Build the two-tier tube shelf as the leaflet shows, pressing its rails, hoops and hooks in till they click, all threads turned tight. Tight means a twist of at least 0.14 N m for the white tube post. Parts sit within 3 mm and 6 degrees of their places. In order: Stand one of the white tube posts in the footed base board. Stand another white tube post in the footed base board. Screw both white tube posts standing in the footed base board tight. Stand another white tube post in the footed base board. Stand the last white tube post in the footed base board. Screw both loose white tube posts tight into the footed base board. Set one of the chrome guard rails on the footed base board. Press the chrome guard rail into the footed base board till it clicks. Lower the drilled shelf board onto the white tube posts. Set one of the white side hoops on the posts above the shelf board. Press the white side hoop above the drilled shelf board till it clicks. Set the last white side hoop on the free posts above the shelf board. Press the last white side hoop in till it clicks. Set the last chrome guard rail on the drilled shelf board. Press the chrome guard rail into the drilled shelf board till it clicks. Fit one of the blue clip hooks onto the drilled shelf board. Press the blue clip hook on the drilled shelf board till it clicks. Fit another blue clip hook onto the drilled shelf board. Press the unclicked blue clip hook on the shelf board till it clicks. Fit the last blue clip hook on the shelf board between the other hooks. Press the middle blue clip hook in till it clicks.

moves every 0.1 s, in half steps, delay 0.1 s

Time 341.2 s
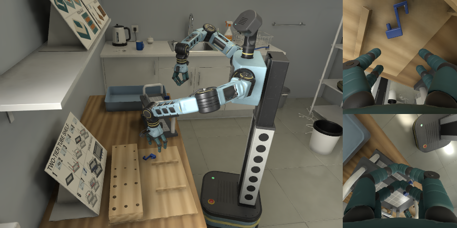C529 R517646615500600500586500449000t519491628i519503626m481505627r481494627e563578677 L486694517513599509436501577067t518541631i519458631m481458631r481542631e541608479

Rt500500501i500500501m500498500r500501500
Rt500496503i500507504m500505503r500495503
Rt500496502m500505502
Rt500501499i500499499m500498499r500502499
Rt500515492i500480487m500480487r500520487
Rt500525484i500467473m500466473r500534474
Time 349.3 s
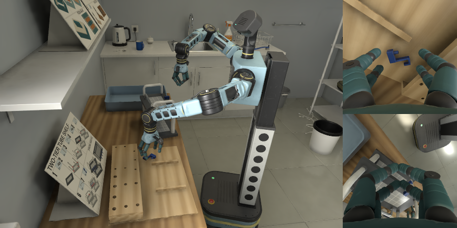C529 R517646615500600500586500449000t519490629i519505627m481507628r481492628e563579677 L478696503500600501426501432067t518541631i519458631m481458631r481542631e544609477

Rt500504498i500494498m500495497r500505497
Rt500518490i500476485m500476484r500524484
Rt500527482i500465471m500465470r500535471
Rt500520487i500472478m500472478r500528479
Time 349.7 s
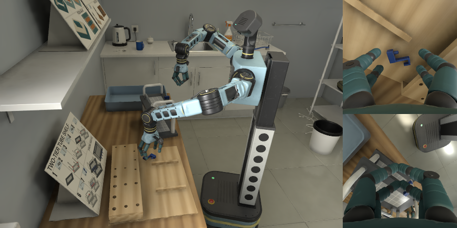C529 R517646615500600500586500449000t519492628i519503626m481506627r481494626e563579677 L478696503500600501426500433067t518541631i519458631m481458631r481542631e544609477

Rt500514492i500480486m500480487r500520487
Rt500508497i500489493m500489494r500511494
Rt500501500i500498499m500498499r500503499
Rt500495502i500506503m500506503r500494503
hold
Rt500498501i500503501m500502501r500497501
Rt500513494i500483490m500482490r500517490
Rt500524486i500468476m500467476r500532477
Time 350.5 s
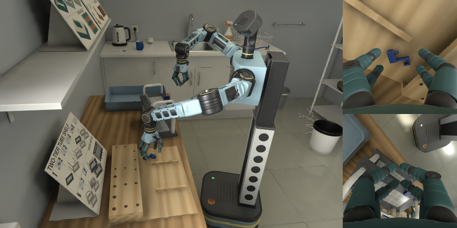C529 R517646615500600500586500449000t519491629i519504627m481506627r481493627e563579677 L478696503500600501426500433067t518541631i519458631m481458631r481542631e544609477

Rt500524484i500468473m500468473r500532474
Rt500517490i500477483m500476483r500524483
Rt500510494i500485490m500484490r500516490
Rt500504498i500494496m500493496r500507496
Rt500498501i500503501m500502501r500498501
Rt500495503i500507503m500506503r500494503
Rt500496502
Rt500506498i500493497m500492497r500508497
